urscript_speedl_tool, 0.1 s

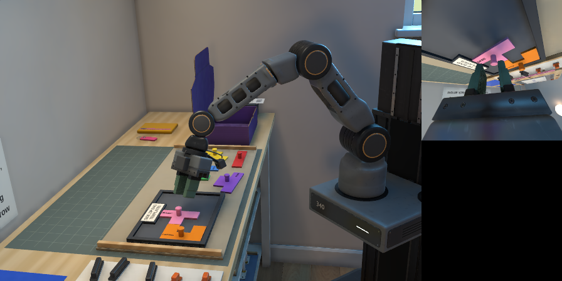R -102 554 1106, -30 89 -34, 74 0 -67, 26. Base. Camera 1451, -2 35 94, 100 6 0

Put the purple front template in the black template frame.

speedl(in_tool([0.090, -0.023, -0.063, 0.30, -0.01, 0.63]), a=5)
rq_move(169)
set_base([0.000, 0.000, 0.00])
